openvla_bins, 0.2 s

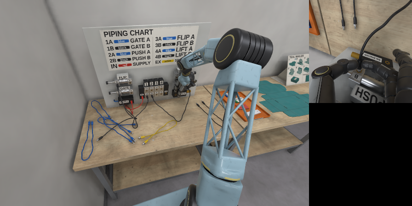R 268 -123 1072, 26 48 84, -89 46 1, 6, tips 0 -17 158, 30 94 176, 0 12 160, -30 95 177. Base. Head -16 40. Camera 750, 0 -77 -64

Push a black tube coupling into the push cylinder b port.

129 129 128 127 128 128 0 128 128 128 128 128 128 128 128 128 128 128 128 128 128 128 128 128
